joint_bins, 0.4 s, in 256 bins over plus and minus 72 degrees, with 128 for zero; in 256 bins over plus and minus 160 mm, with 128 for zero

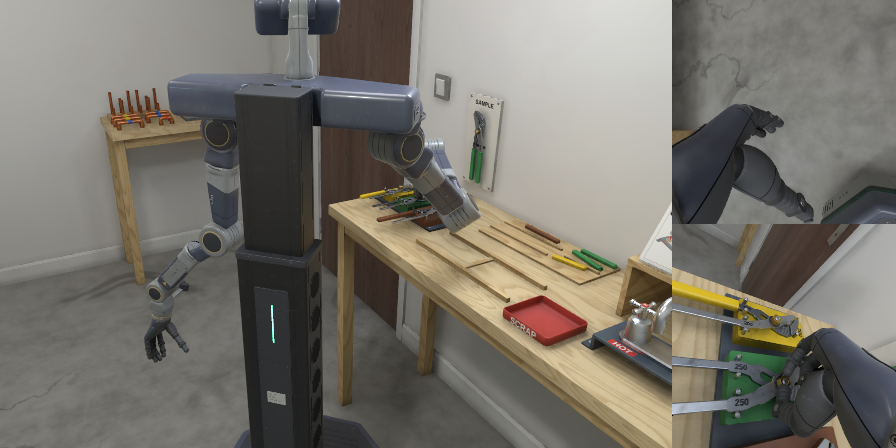R joints 37 46 -58 76 37 -62 3, 620 -185 893, 4 1 -100, 95 30 4, 3, tips 16 34 106, 18 58 108, 7 45 63, -10 42 56, -22 42 51. L joints 90 12 -5 31 2 -35 -7, 107 468 495, -9 -47 -88, -15 -87 48, 96, tips 15 12 123, 21 -106 124, 4 -106 125, -13 -107 122, -28 -104 102. Torso joints 616. Base. Camera -1187 -453 1612, 87 26 -41, 29 -96 0

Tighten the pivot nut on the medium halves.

109 124 133 130 77 102 206 0 129 128 128 128 128 128 128 128 128 128 129 127 128 128 128 128 128 128 128 128 128 128 255 128 128 128 128 128 128 128 128 128 128 128 128 128 128 128 128 128 128 128
